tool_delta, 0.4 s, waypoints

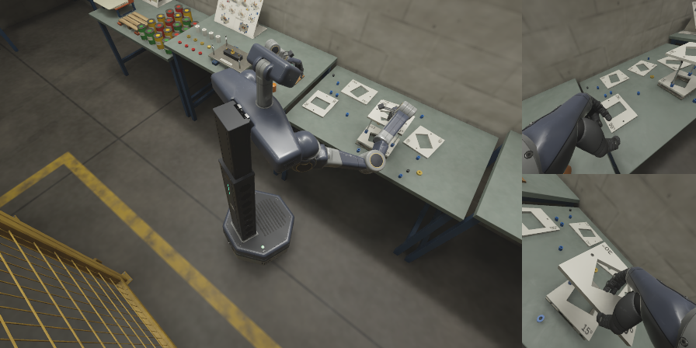R 678 1071 1001, 2 100 3, 41 -3 91, 40, tips 15 18 124, 24 70 126, 6 75 125, -10 43 56, -22 42 51. L 211 1014 1300, 27 91 -32, -76 0 -65, 19, tips 15 -23 125, 15 -70 126, 6 -43 74, -10 -41 66, -21 -39 59. Base. Camera 2105, 0 84 54, 100 0 0

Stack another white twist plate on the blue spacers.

R500499515499500500485t503531492i498482495m500485495r500500500l500500500 L500500500t500501500i500500500m500500500r500500500l501500500 B500500500
